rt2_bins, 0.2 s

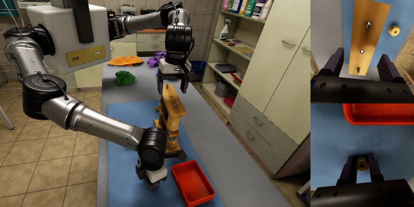R 689 -183 23, 0 0 -100, 94 -35 0, 28. L 599 19 250, 0 -1 -100, -64 -77 0, 75. Camera 878 -426 553, -50 64 -58, 76 65 5

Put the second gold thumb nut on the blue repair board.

0 128 128 128 128 128 128 140 128 128 114 128 128 128 52
